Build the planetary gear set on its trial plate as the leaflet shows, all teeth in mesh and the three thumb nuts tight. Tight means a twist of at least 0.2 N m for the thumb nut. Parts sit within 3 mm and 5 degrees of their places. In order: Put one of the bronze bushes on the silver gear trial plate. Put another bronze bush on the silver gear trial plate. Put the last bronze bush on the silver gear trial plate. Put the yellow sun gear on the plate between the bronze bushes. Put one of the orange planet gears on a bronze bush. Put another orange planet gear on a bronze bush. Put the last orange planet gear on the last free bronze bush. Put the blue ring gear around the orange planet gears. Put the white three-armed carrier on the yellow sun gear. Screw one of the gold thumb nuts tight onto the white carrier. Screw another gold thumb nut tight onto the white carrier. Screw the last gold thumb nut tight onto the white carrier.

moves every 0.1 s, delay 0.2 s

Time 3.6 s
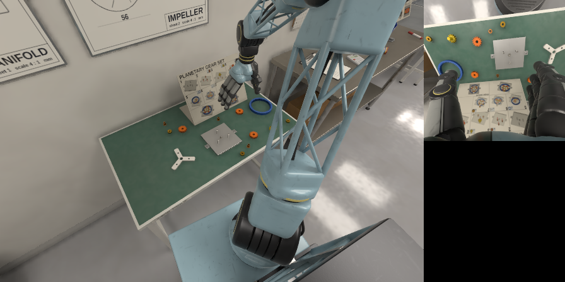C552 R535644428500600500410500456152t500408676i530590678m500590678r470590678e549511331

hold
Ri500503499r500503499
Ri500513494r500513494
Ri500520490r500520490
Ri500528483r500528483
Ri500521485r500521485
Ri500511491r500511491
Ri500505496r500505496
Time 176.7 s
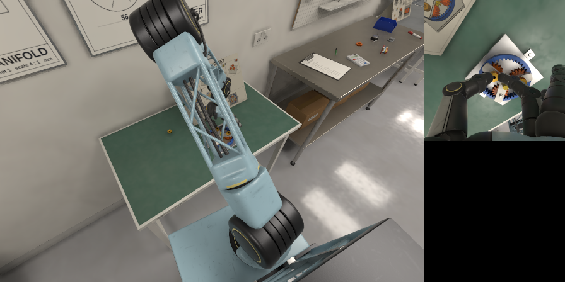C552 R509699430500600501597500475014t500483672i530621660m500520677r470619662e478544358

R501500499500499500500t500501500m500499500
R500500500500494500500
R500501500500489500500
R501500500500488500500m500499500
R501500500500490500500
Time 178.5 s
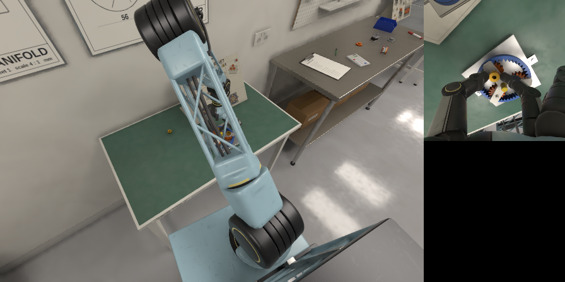C552 R509701429500600500600500492022t500477677i530625657m500522679r470625657e481543359

R500500499500504500500t500531485i500492506m500453472r500492506
R500499499500508501500t500530485i500492506r500492506
R500499498500509501500i500492506r500492505
R500500498499509501500i500492505r500492505
R500500498499506501500i500492505m500456474r500492505
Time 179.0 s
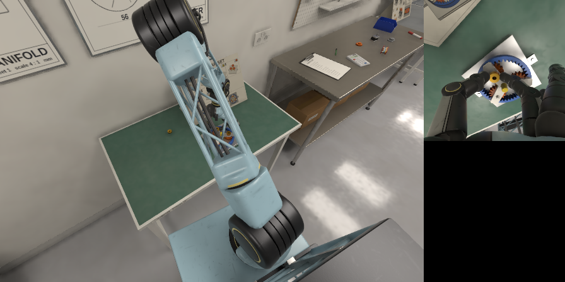C552 R509701429501600501599499489019t500478676i530615665m500521679r470615665e480544359

Rr500492505
Ri500494503r500492505
Rr500493504
Rt500523490i500497501m500465482r500497501
Rt500508497i500502499m500487495r500502499
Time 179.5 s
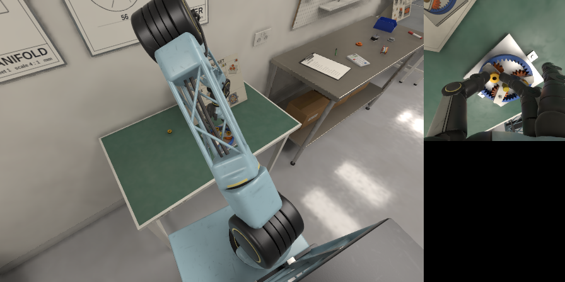C552 R509701430500600500598500481017t500479675i530604672m500520678r470602673e479544359

Rt500499500i500504498m500500501r500505498
Rm500501500r500504498
R500500498t500499500
Rm500500499
Rt500498499m500502499
Rt500493500i500507496m500506500r500508495
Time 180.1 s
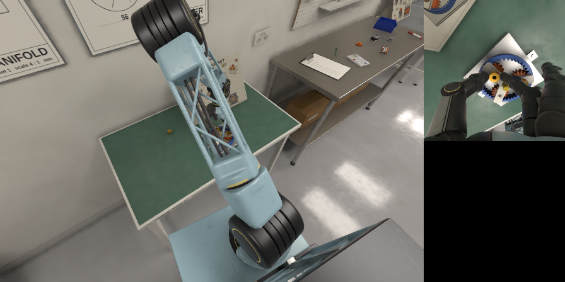C552 R509701429500600500598500480022t500476676i530604672m500522679r470602673e479544359

Rt500491500i500514491m500507500r500514491
Rt500494500i500515490m500505500r500516489
Rt500498500i500510492m500502500r500513490
Ri500506495r500509493
R500499500i500505496m500499500r500506495
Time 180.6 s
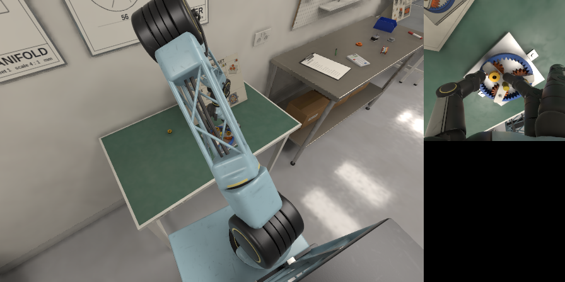C552 R509701429500600500598500480037t500469676i530618663m500529678r470617664e479544359

R500495500
R499489500i500504496
R495483500i500504497r500502498
R488481500500499500500i500504496
R475484501500498500500i500503497
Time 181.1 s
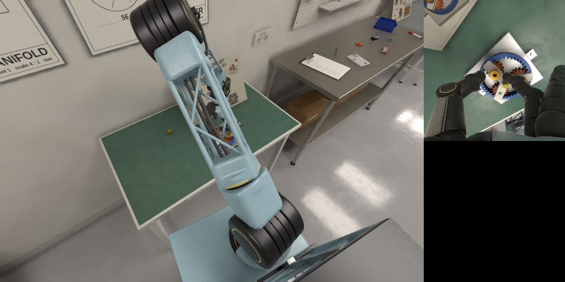C552 R509698429500600500598500480036t500469676i530621660m500528678r470622659e479543358

R464488502500497500500
R454491503500497499500e475503483
R448494503500497499500e473507484
R445497503500496500500e475508486
R445499503500496501500e477510488
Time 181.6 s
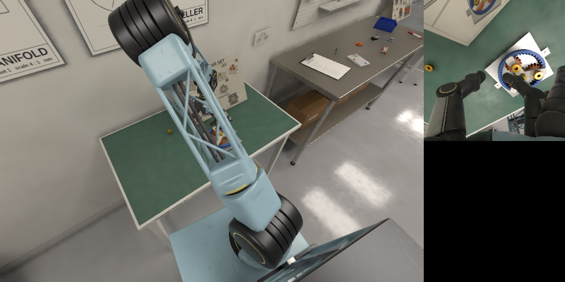C552 R491690430500600500599500484035t500469676i530625657m500528678r470622659e472541350

R444500503500496501500e477511489
R443502503500496500500e478513491
R445505503500497500500e479514493
R449507503500497500500e480516494
R455509502500497501500e482516497
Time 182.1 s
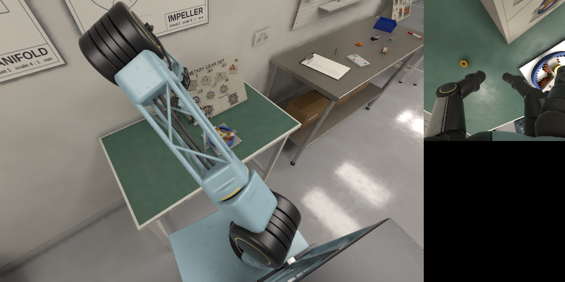C552 R462690432501600500600499491035t500469676i530625657m500528678r470622659e460546343

R461511502501497501500
R472515502
R482517501500499501500
R492515500
R498511500
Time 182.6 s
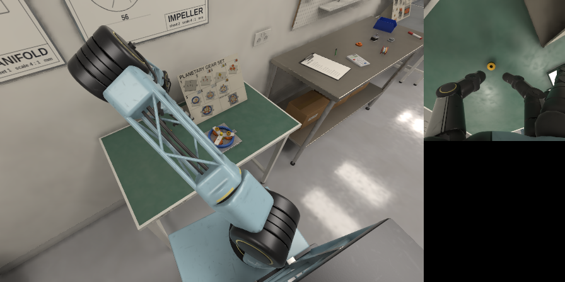C552 R442697433501600500600499495035t500469676i530625657m500528678r470622659e450555342

hold
hold
hold
R501500500
hold
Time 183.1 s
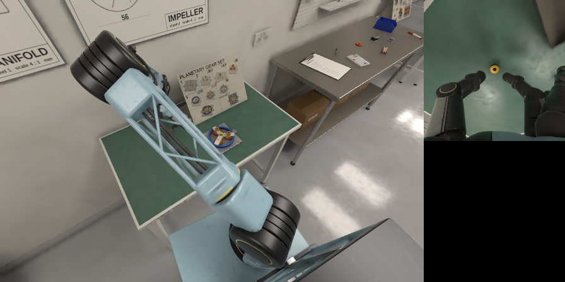C552 R440701433500600500600500495035t500469676i530625657m500528678r470622659e449558343

hold
R500504500500498500500
R500508500500496500500
R501512500500494500500
R501514500501493500500
R501516500
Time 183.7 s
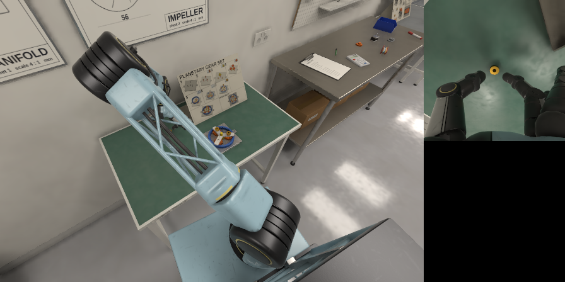C552 R440703433500600500600500499035t500469676i530625657m500528678r470622659e449559344

R500516500
R500513500500500500500
R500508500
R500503500
R500502500
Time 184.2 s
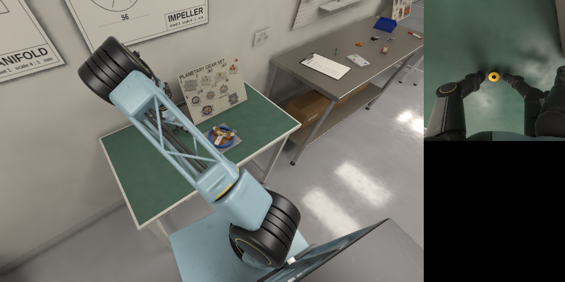C552 R441711433500600501600500505035t500469676i530625657m500528678r470622659e448563347

hold
Rt500501500
Rm500499500
Rt500504500m500495500
hold
Rt500504500
Rt500504500m500496500
Rt500504500m500496500
Rt500504500m500496500
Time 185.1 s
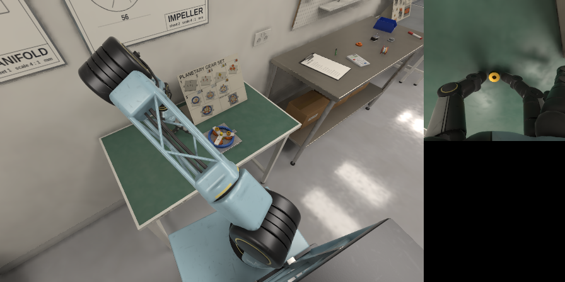C552 R440711433500600501600500505028t500472676i530625657m500524678r470622659e448563348

Rt500504500m500496500
Rt500504500m500501500
Rt500502499i500499501m500497499r500502498
Rt500505498i500495505m500491497r500499500
Rt500508497i500493506m500485495r500495504
Ri500493506r500493506
R501498500t500509497i500492506r500494505
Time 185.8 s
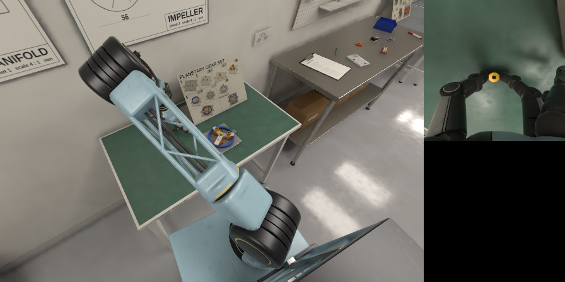C552 R440711433500600501600500505022t500475675i530623658m500520678r470621661e448563348

R502494500i500492506r500495503
R502488500i500492506r500496503
R503482499i500492505r500498501
R507478498500498499500i500493505
R514476496500497499500
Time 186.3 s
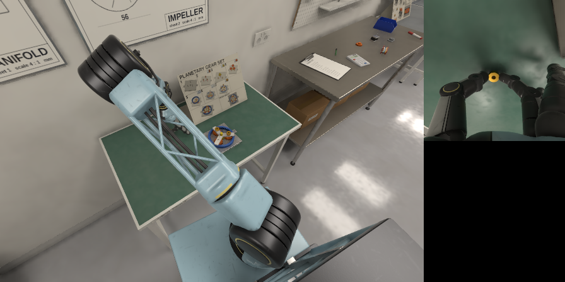C552 R441708433500600501600500505020t500476675i530612668m500519677r470607671e449561347

R523475493500496500500i500496502r500497502
R531477490499495500500i500502499r500495503
R539480488499493499500i500502498
R545483487500492499500i500499500
R549486486500491499500i500498501r500498501e525475496
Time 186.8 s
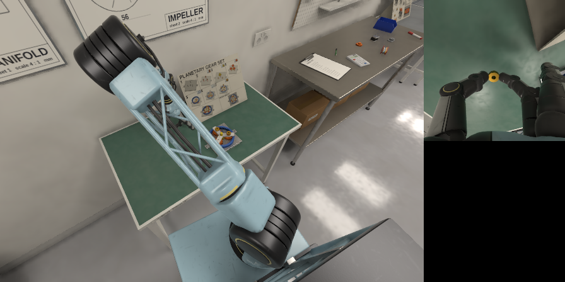C552 R450696430500600501599500510020t500476675i530604673m500519677r470606672e455550343

R551489485500491499500i500495503r500498501e525478498
R551493484499491499500e527480500
R551495484499491499500r500498501e528481502
R552497485500492499500e528483503
R550499485500492499500e528485505
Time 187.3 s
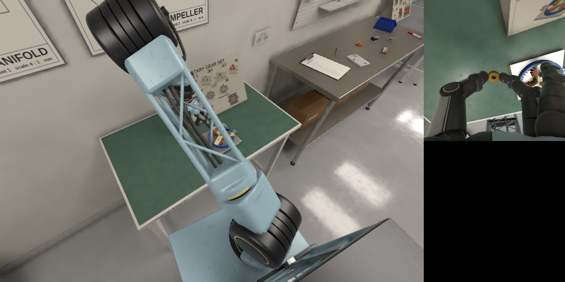C552 R475690422501600501596499526020t500476675i530602674m500519677r470602674e470536342

R546502486500492499500r500498501e526489506
R541504488500493500500e523492507
R535506489499494500500e520495508
R529508490499495499500
R521511493500496499500
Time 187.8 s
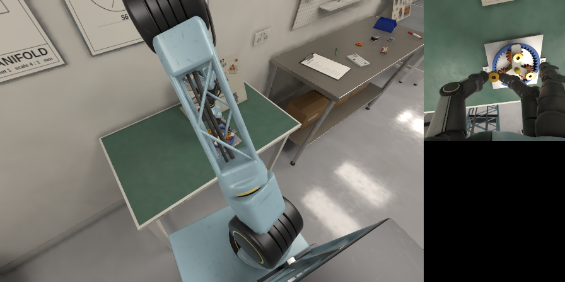C552 R500690415501600502591498540020t500476675i530600674m500519677r470600675e484529344

R514513496
R507511499
R502509499
hold
hold
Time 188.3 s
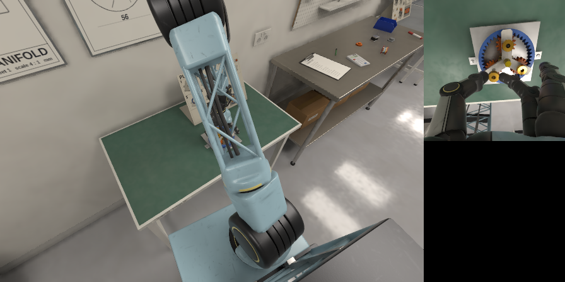C552 R511695412502600501589498546020t500476675i530600674m500519677r470599675e490530349

R500500500
hold
R500501500500499500500
R500502501
R501505501500498501500
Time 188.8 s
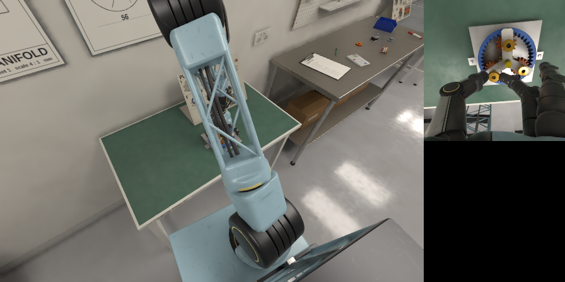C552 R511697412502600501589498546020t500476675i530600674m500519677r470599675e490530350

R501506501
R501505501
R499503500
R499503499
R500503500
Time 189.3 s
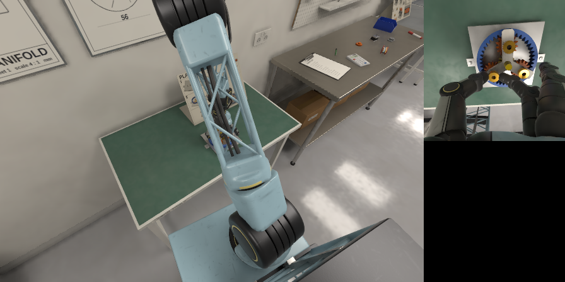C552 R511699412501600501588498548020t500476675i530600674m500519677r470599675e491531352

R500503500
hold
hold
R500502500500509500500
R500502500500519500500
R500502500500529500500
